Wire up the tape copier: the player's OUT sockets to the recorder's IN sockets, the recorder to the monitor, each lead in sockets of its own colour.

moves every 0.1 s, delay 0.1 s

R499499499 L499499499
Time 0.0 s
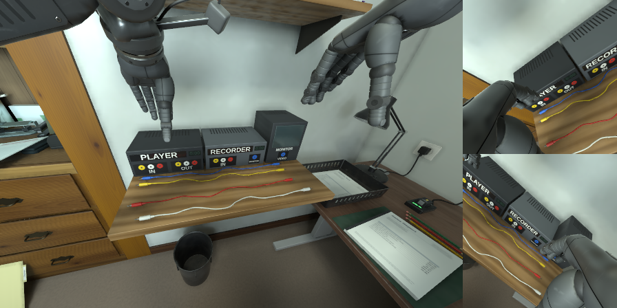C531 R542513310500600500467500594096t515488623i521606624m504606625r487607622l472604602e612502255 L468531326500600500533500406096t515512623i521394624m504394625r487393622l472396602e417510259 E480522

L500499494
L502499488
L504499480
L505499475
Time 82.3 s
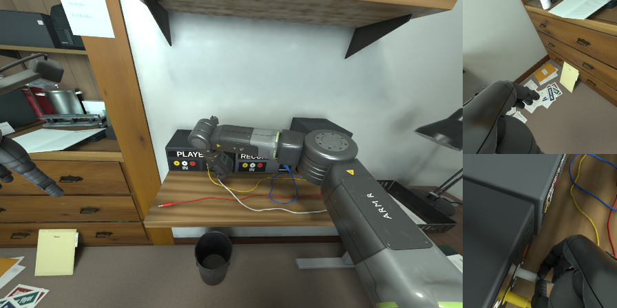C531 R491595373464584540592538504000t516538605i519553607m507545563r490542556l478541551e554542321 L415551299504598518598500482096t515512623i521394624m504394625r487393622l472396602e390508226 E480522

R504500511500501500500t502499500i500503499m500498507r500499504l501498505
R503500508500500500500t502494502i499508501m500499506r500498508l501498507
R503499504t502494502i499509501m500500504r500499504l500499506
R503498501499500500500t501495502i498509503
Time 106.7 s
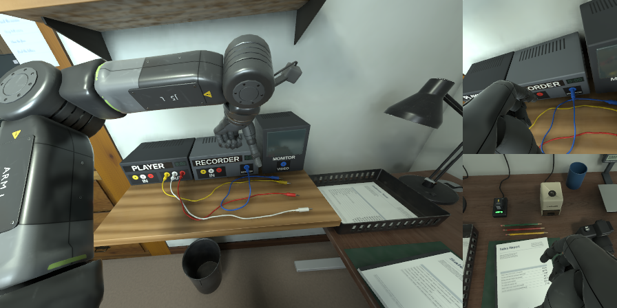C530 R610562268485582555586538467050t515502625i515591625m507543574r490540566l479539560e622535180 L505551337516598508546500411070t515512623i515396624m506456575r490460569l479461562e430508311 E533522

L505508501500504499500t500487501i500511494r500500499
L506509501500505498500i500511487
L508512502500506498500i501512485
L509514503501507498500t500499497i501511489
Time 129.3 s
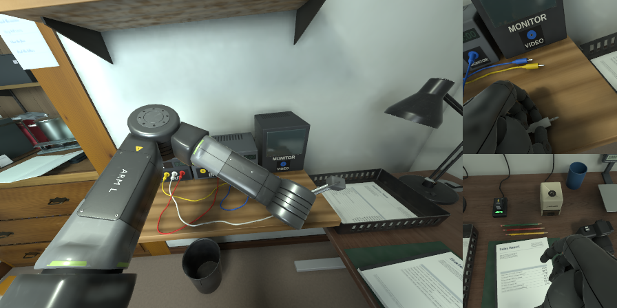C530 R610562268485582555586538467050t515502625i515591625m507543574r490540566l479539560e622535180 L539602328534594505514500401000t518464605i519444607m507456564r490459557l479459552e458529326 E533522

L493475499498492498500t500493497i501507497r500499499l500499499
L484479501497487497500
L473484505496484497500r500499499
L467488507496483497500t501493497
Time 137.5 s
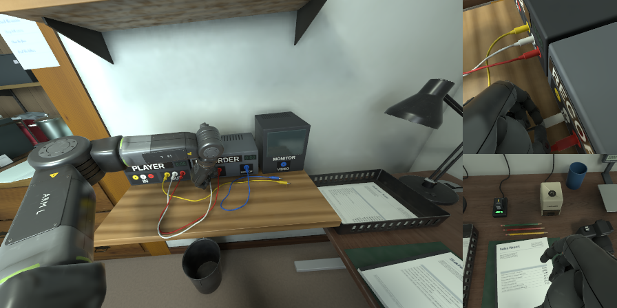C530 R610562268485582555586538467050t515502625i515591625m507543574r490540566l479539560e622535180 L473594367533584543593462503000t518462606i519447608m507457571r490460563l479461557e410539319 E533522

L499501515t503482489i504518487m500500497r500500497l500500498
L499501514501499499500m500500497r500500497l501499498
Lt503482489m500500497l501499498
Lm500500497r500499497l500499498
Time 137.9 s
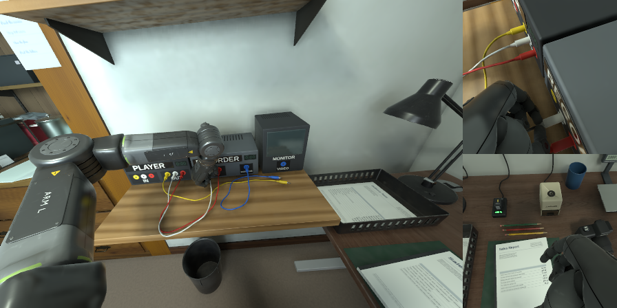C530 R610561268485582555586538467050t515502625i515591625m507543574r490540566l479539560e622535182 L473595370533584543593462503000t517462606i519447608m507456567r490460560l479460554e411538320 E533522

hold
Lm500499498l500500498
Ll500500499
L499500510t502487493i503512492m500500501r500500501l500500501
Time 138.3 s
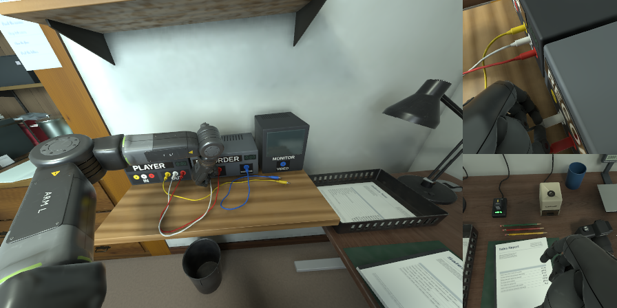C530 R610561269485582555586538467050t515502625i515591625m507543574r490540566l479539560e622535182 L473595370533584543592462503000t517462606i519447608m507456564r490459557l479459552e411538321 E533522

L499500507t501497498i501501497m499500506r499499504l500501504
L499500504t500505501i499492500m499501506r500501505l501502507
L499499501499500500500t500506502i499491501m500500504l500501505
L498496498499500500500t500507502i498492502m500502504r500502504l500500504
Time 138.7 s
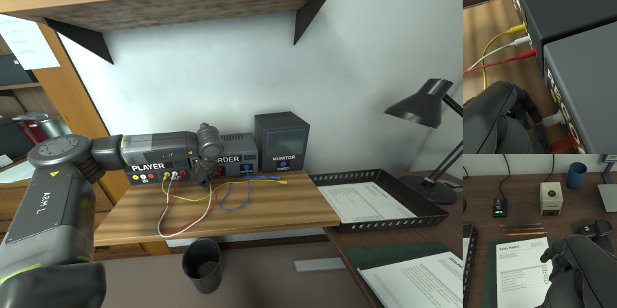C530 R610562268485582555586538467050t515502625i515591625m507543574r490540566l479539560e622535180 L473594369533584544592462504002t517465606i518441607m506456569r490460562l479461558e410538319 E533522

L497493494t500503501i499497501m500501504l500500502
L495488488t500501500r500500502
L495485484500501500500t500503500i500498500r500499502
L500483481500504501500t500508499i499492499m500499501
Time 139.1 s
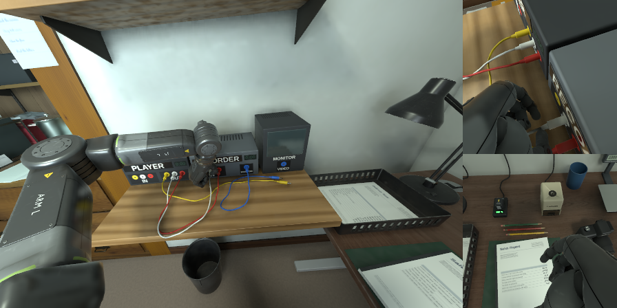C530 R610561268485582555586538467050t515502625i515591625m507543574r490540566l479539560e622535180 L471591365533584543592462503006t517469607i518437608m506458573r490460565l478461560e408538317 E533522

L506483480499508503500t499513500i498487499m500499501
L514487482499513505500t498514503i498484504
L521491486498517506500t497516512i498484513
L525493489498519506500t499515516i499486517
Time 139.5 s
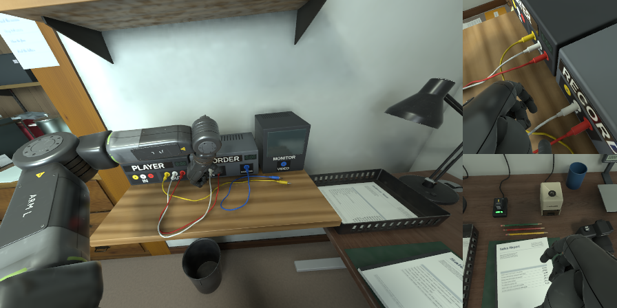C530 R610561268485582555586538467050t515502625i515591625m507543574r490540566l479539560e622535180 L475586358535586538594466491029t516483609i516421611m506457574r490460566l478461560e408536317 E533522

L525494489498519506500t502512513
L524494489498520506500i500496504e516488504
L525494490498520506500t501502502e517488504
L524495492498519506500t498500500e518489504
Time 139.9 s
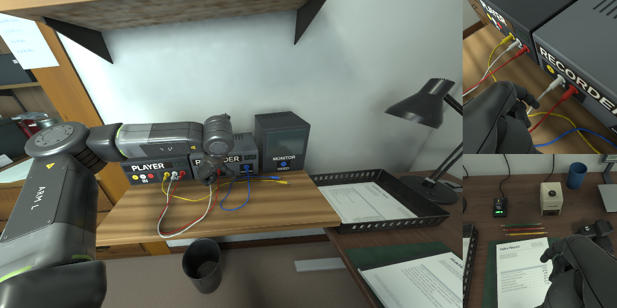C530 R610562268485582555586538467050t515502625i515591625m507543574r490540566l479539560e622535180 L485584354535590525591474466049t517497624i515409625m506457574r490460566l478461560e415532319 E533522

L525496494498519506500t499501500e518492505
L524496496499519506500t499501500e518492504
L525497497499519506500e519492504
L524498499499519506500
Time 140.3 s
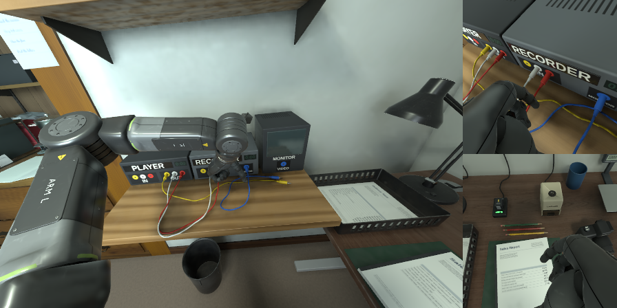C530 R610562268485582555586538467050t515502625i515591625m507543574r490540566l479539560e622534180 L495583351532594514580481443050t515498624i515408625m506457574r490460566l478461560e422528321 E533522

L524498500498519506500
L525499501498519506500
L525499501498519506500
L525499501499519505500
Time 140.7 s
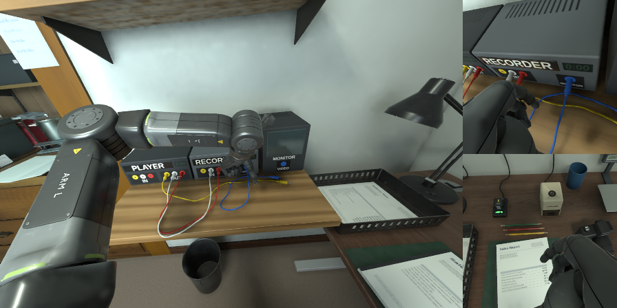C530 R610561268485582555586538467050t515502625i515591625m507543574r490540566l479539560e622535180 L506583351526597503564485424050t515498625i515408625m506457574r490460566l478461560e430525322 E533522

L525498501499519505500
L524498501499519506500
L524499501498519506500
L525501501498519506500
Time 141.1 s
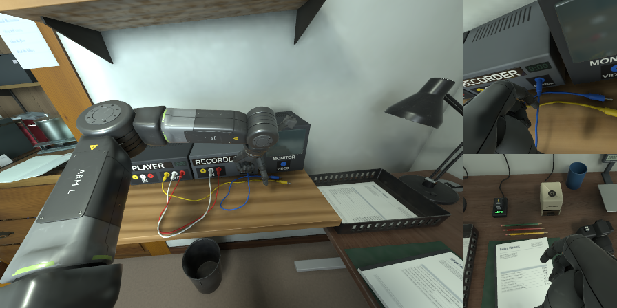C530 R610562268485582555586538467050t515502625i515591625m507543574r490540566l479539560e622535180 L517583352516599494539488409050t515498625i515408625m506457574r490460566l478461560e441525324 E533522

L525502501498519506500
L525503501499519506500e522499501
L525504502499519505500e522500501
L525505502499519505500
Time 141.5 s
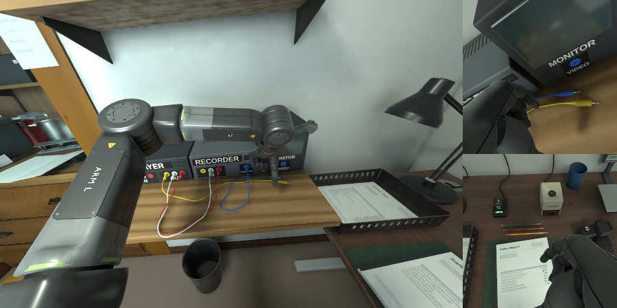C530 R610562268485582555586538467050t515502625i515591625m507543574r490540566l479539560e622535180 L526584352506599489517488402050t515498625i515408625m506457574r490460566l478461560e447525325 E533522

L524506502498519506500
L524506502498519506500
L523506502499518505500
L518505501499514504500
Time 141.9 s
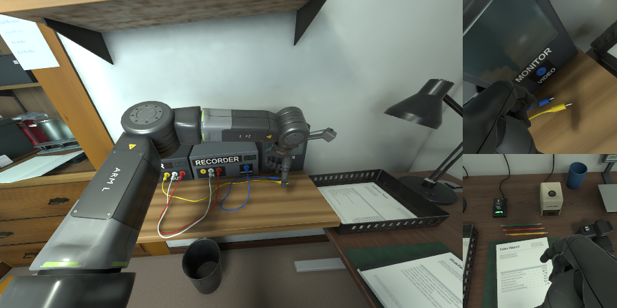C530 R610562268485582555586538467050t515502625i515591625m507543574r490540566l479539560e622535180 L537587353492599486489485402050t515498625i515408625m506457574r490460566l478461560e459528325 E533522

L512504501499510503500
L506501500500505501500
hold
hold
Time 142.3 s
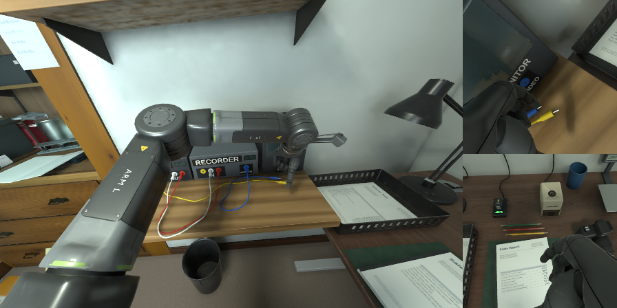C530 R610562268485582555586538467050t515502625i515591625m507543574r490540566l479539560e622535180 L541589354488598487480484403050t515498625i515408625m506457574r490460566l478461560e462529325 E533522

L498499500500500500500
hold
hold
L498508499
L497517499
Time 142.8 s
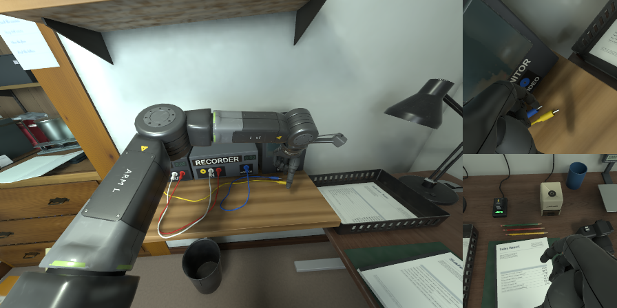C530 R610562268485582555586538467050t515502625i515591625m507543574r490540566l479539560e622535180 L541590354488598487480485403050t515498625i515408625m506457574r490460566l478461560e462529326 E533522

L497520499
L498516499500501500500
L496509496500504500500
L493503493500507500500
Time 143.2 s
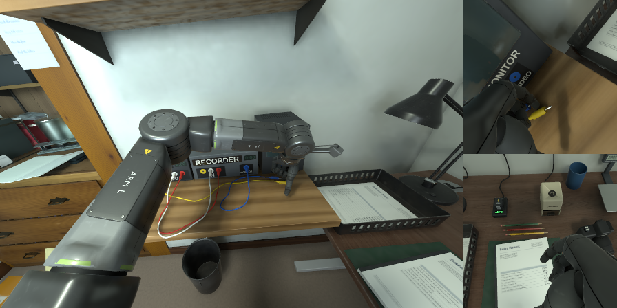C530 R610562268485582555586538467050t515502625i515591625m507543574r490540566l479539560e622535180 L540597353487598487478484404050t515498625i515408625m506457574r490460566l478461560e462532327 E533522

L491498492500510499500
L490499491500510499500
L487499486500509500500
L484499481500507500500
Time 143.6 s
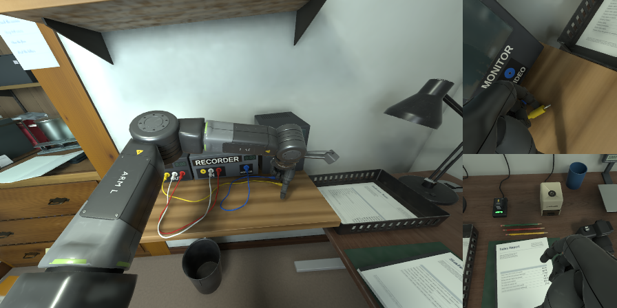C530 R610562268485582555586538467050t515502625i515591625m507543574r490540566l479539560e622535180 L536597349486598489465484408050t515498625i515408625m506457574r490460566l478461560e455532327 E533522

L483499479500505500500e482493498
L485497481e485494498
L491489488e491492497
L496481496499500499500t500499500i500503498
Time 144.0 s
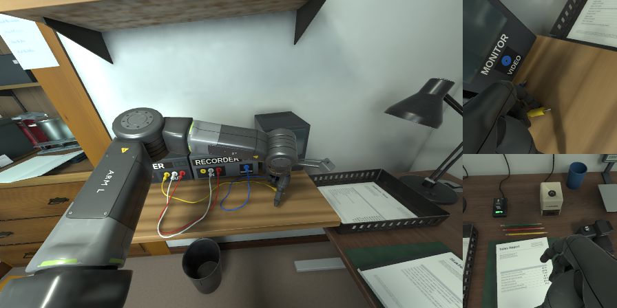C530 R610562268485582555586538467050t515502625i515591625m507543574r490540566l479539560e622535180 L531596342486598490461485409050t515498625i515408625m506457574r490460566l478461560e450530327 E533522

L497482504499502495500t500495496i500509489
L496489509498504491500t500491490i501513483
L495497513497506487500t501488483i502510486
L495503514497508485500t501491486i502510493
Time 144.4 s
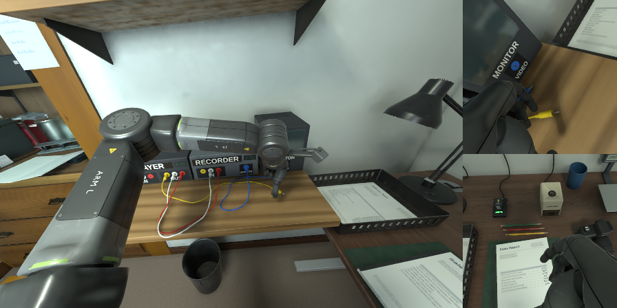C530 R610562268485582555586538467050t515502625i515591625m507543574r490540566l479539560e622535180 L530591344494599488457486411036t515490618i515421611m506457574r490460566l478461560e444529327 E533522

L495507515497508484500t501490491i502510498
L495507515497508484500t500490497i501511500
L495506514497507485500t501489499
L495505512498507486500t501492500i500505500
